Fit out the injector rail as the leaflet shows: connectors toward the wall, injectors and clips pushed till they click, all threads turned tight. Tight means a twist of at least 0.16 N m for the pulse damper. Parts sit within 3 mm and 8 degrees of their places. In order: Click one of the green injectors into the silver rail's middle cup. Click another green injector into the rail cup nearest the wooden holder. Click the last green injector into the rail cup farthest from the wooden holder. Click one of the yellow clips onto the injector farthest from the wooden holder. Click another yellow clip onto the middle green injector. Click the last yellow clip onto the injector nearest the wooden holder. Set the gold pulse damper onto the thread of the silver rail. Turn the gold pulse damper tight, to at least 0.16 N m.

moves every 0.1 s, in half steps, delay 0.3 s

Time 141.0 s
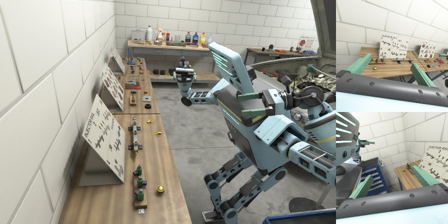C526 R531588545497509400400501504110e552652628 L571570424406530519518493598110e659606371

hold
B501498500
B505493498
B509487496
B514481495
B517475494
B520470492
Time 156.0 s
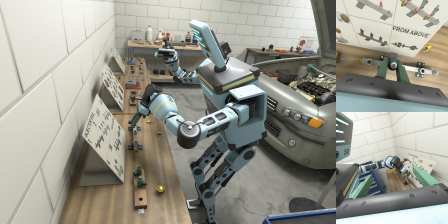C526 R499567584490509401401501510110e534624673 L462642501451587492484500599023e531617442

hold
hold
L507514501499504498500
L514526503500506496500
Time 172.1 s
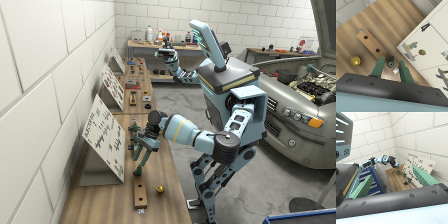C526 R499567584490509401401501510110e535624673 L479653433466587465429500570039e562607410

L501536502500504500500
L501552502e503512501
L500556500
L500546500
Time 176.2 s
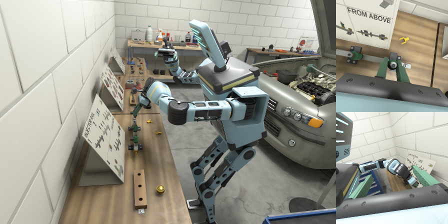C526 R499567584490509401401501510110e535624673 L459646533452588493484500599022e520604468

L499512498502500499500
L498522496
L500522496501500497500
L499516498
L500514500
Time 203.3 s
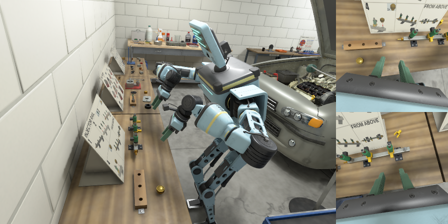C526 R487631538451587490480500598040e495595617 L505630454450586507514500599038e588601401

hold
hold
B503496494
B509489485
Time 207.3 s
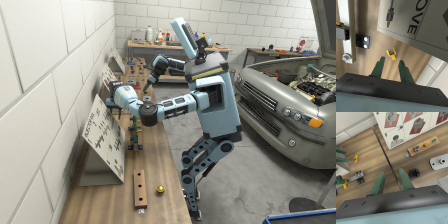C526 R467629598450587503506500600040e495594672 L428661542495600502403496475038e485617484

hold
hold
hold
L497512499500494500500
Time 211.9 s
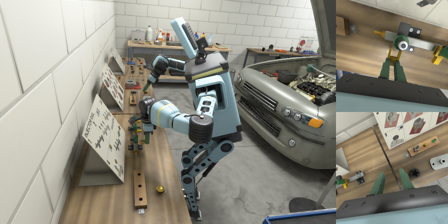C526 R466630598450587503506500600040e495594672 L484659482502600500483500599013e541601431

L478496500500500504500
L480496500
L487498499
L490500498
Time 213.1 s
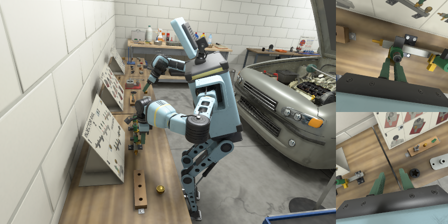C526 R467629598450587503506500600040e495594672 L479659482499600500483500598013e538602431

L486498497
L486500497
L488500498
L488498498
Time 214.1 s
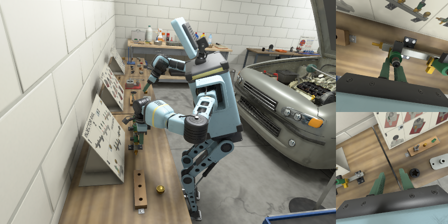C526 R467629598450586503506500600040e495594672 L477659481500600500483500599013e536602432

L503498503
hold
hold
L503498503500500500517
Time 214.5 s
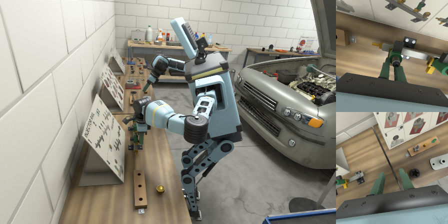C526 R466630597450587503506500600040e495594672 L477659481500600500483500599013e536602432

hold
hold
L502500499
hold
hold
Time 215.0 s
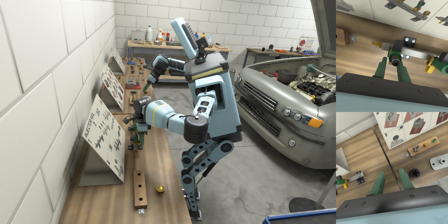C526 R467629598450587503506500600040e495594672 L477659482500600500483500599030e536602432

hold
L517480495500490500500
L536462482500480500526
L550464448500466500500
L553482415500454500500
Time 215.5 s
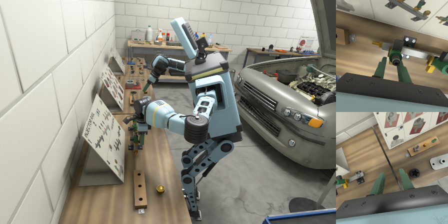C526 R467630598450587503506500600040e495594672 L478659481500600500482500598030e537602432

L549500395500446500500
L543512386500444500500e598474495
L538518386500446500500e583484502
L538518384500446500500
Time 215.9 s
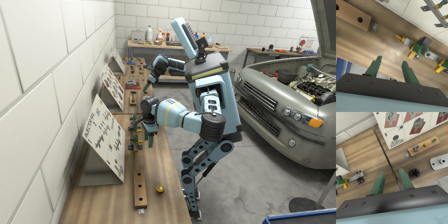C526 R467629598450587503506500600040e495594672 L488653468499600500455500589056e551596429

L539518383500444500500
L540518385500444500500
L537520388499446498500
L534522396499450498500e524496505
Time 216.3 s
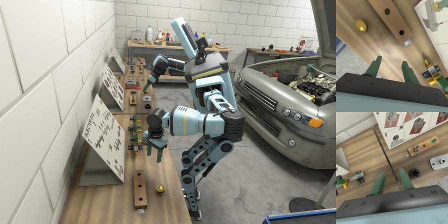C526 R467629598450587503506500600040e495594672 L497657444500600500423500564056e570592429

L527532421498462501500e514504503
L517538449498474501500
L507526475
L501510493500496500500
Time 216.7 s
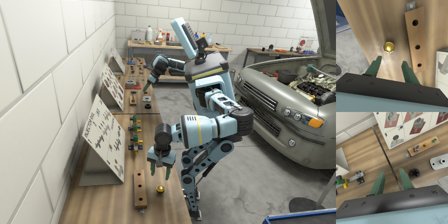C526 R467630598450587503506500600040e495594672 L505661421500600500404500529056e579589430

hold
hold
L496514502
L494528502500502500500
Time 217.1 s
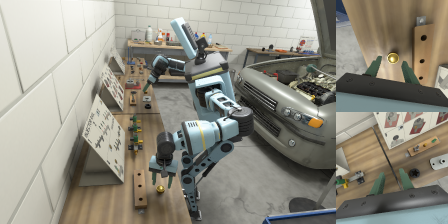C526 R467629598450587503506500600040e495594672 L506666416500600500402500521056e579589430

L494538502
L498538501
L500532500
L502524499
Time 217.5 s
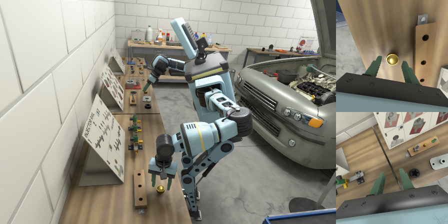C526 R467629598450587503506500600040e495594672 L506670416500600500402500522056e578589430

L500514500
L500508500
hold
L498502501500500500460
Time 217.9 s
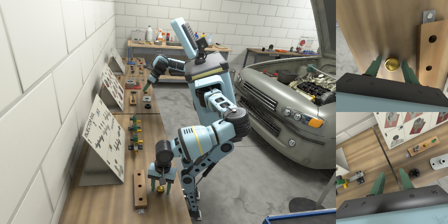C526 R467629598450587503506500600040e495594672 L506676416500600500402500522056e575590430

L498502501500500500460
L500502500500500500460
L500502500498500501461
hold
L500502500500500500500
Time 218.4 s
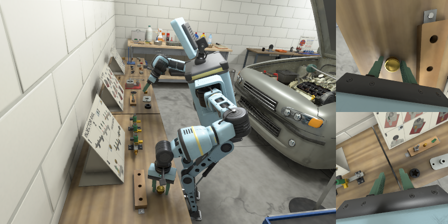C526 R467629598450587503506500600040e495594672 L506676416500600500402500521039e575590429

hold
hold
L498472505
L497440514e521496504
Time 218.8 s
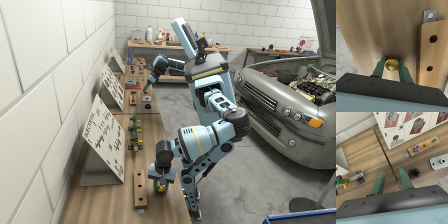C526 R467630598450587503506500600040e495594672 L506676416500600500402500522035e575590430

L497422545500498500500e524494505
L494422579500496500500e519492505
L492434603e510494502
L488450616502498499500e493500499
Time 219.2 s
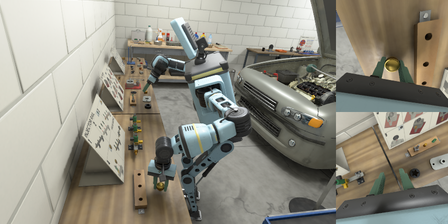C526 R466629597450587503506500600040e495594672 L505671417500600500402500522035e577589430

L487464623502496499500e476508495
L487472627502496499500
L485476628
L483480629502498499500
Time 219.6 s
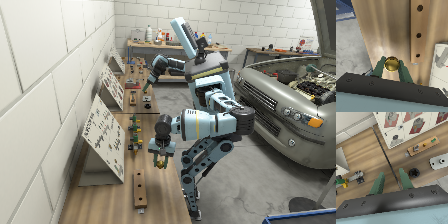C526 R467629598450587503506500600040e495594672 L504656438500600499402500520035e579588431

L478480627502496499500
L471480625502496499500
L464478624502496499500
L458478622
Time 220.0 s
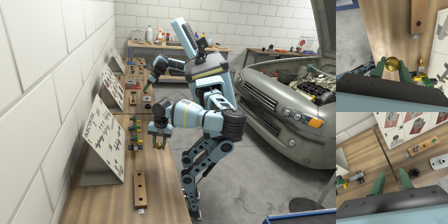C526 R467629598450587503506500600040e495594672 L500651465500600499402500517035e568591429

L452480618500496500500e349534545
L449480615
L442478614500496500500
L439480613
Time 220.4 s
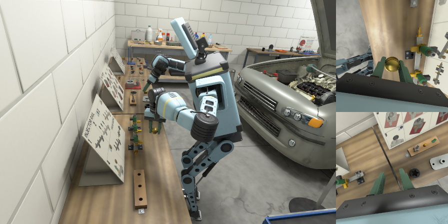C526 R467629597450587503506500600040e495594672 L493646491500600500401500515035e540599431

L436482610501498502500e391496590
L434484611501498502500e405476593
L433492609501496502500e416480599
L433504607e429496600
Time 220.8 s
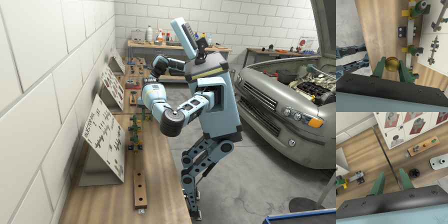C526 R467629598450587503506500600040e495594672 L480642515501600499401501512035e509604446

L438530598501498502500e444512593
L448554583501498502500
L468572553
L485568522503498501500
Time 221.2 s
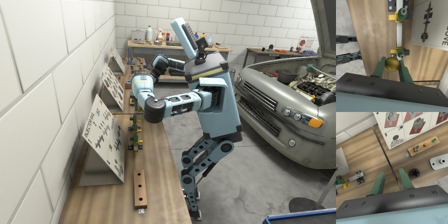C526 R467630598450587503506500600040e495594672 L466640539500600499400500510035e490601468

L497546503
L499518498
hold
hold
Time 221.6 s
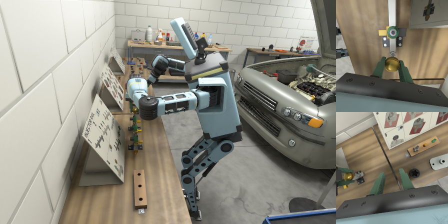C526 R467630598450587503506500600040e495594672 L458653551500600499400500508035e485607479

L498510496
L496520495502500499500
L497520497
L500514500
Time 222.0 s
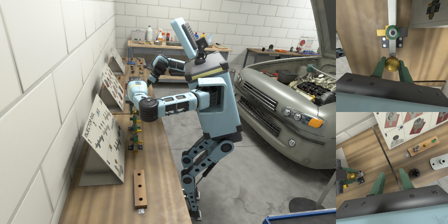C526 R467629598450587503506500600040e495594672 L458655551500600500400500508035e485608479

L500510500
L500510500
L500508500
L500508500
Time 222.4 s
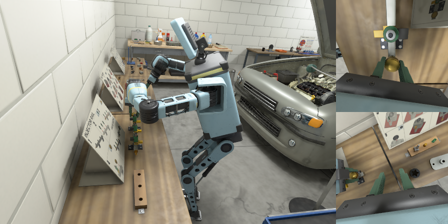C526 R467630597450587503506500600040e495594672 L458659550500600501400500508035e486610478

hold
hold
L500504500500550500500
L500504500501598502500
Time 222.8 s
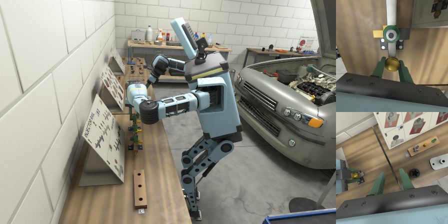C526 R467629598450587503506500600040e495594672 L458661550500600501400500508035e486611478

L498504501501618502500
L498504501501620502500e499488498
L498504501501620502500
L496504502501620502500
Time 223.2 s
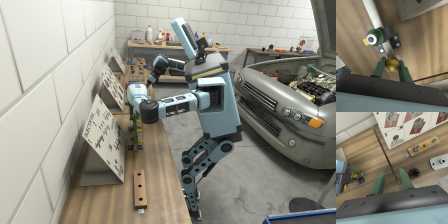C526 R467629598450587503506500600040e495594672 L458661550501600501414500551035e486611478

L496504502501620502500
L496504502502620504500
L494504502502620504500
L495504504503620501500e499490498
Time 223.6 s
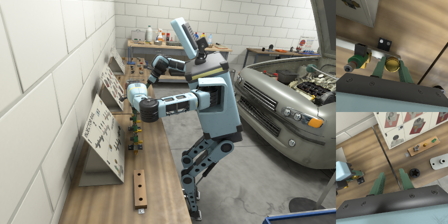C526 R467629597450587503506500600040e495594672 L458661550501600500485500599035e485609478

L495504504503620501500
L496504506503620501500
L498504505503620501500
L498504505503620501500
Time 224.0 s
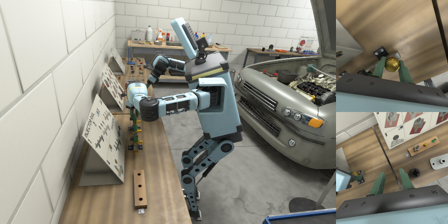C526 R467629597450587503506500600040e495594672 L458661550500600500567500575035e485607478

L499504507503620501500
L499502507503622501500e500492500
L499502507503622501500
L501502506503622501500
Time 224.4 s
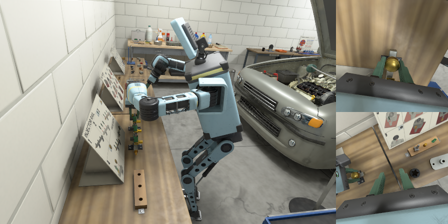C526 R467629597450587503506500600040e495594672 L458661550500600501600500497035e485606477

L501502506503620501500
L501502506503620501500
L502502506503620501500
L502502506503620501500e499492498
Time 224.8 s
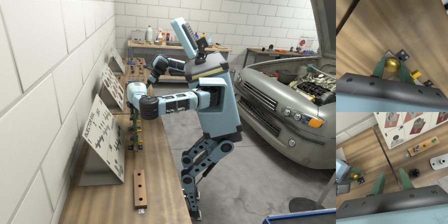C526 R467630597450587503506500600040e495594672 L457661550501600501560500420035e485605478

L502502504503622501500
L502502504503622501500
L502502504503620501500
L503502501503610501500
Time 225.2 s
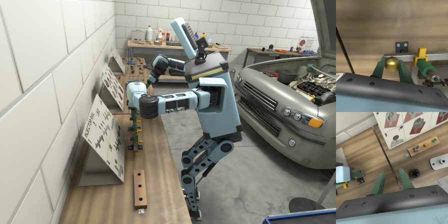C526 R467630598450587503506500600040e495594672 L457661550501600500477501403035e485604478

L501502502503570501500
L501502502500526500500
hold
hold
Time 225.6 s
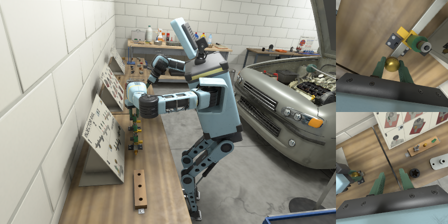C526 R467629598450587503506500600040e495594672 L458661550500600501413501451035e485603478

L500502500500500500510
hold
hold
L500500500500498500500
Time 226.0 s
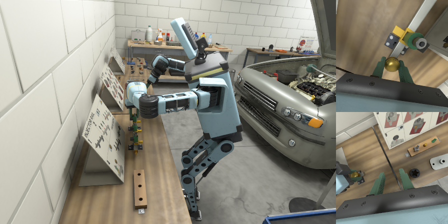C526 R467629597450587503506500600040e495594672 L458661550500600501411501455037e485603478

L500500500500490500500
L500500500500450500500e500496500
L500500500502406499500
L500498500502386499500
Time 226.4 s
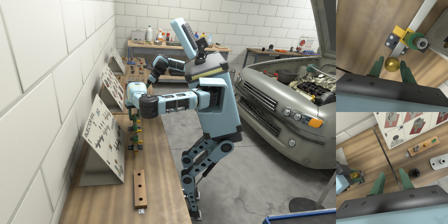C526 R467629598450587503506500600040e495594672 L458661550500600501411501454045e485603478

L500500500501380497500
L499500498499378498500
L500500500499380498500e500498500
L500498500500384500500
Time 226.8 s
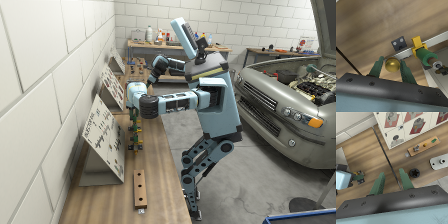C526 R467629598450587503506500600040e495594672 L458661550500600502459502409045e485604478

L498498501500384500500
L500500500502384499500
L500500500502386499500
L500502500499386498500
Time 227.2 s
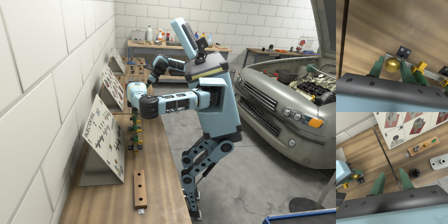C526 R467629598450587503506500600040e495594672 L458661550500600501545501411045e485604478

L500502500499386498500e499500503
L500500500500386500500
L500498500500386500500
L500500500502384499500
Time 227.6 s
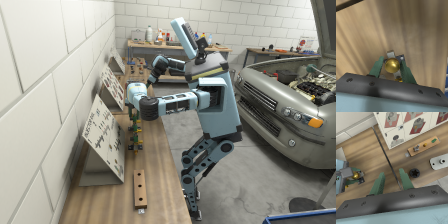C526 R467629598450587503506500600040e495594672 L458661550500600501597500475045e485606478

L500500500502382499500
L499502498499380498500e500502500
L500500500499380498500
L500498500500382500500
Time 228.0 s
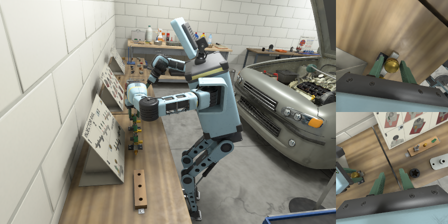C526 R467629598450587503506500600040e495594672 L457661550500600502582499557045e485607478

L500500500500380500500
L500500500501380497500
L500502500501380497500e501504502
L500502500499380498500
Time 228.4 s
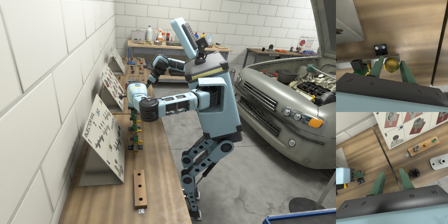C526 R467629598450587503506500600040e495594672 L457661550499600501508499600045e485608478

L500500500500380500500
L501500502500380500500
L500500500499382498500
L500500500499412498500
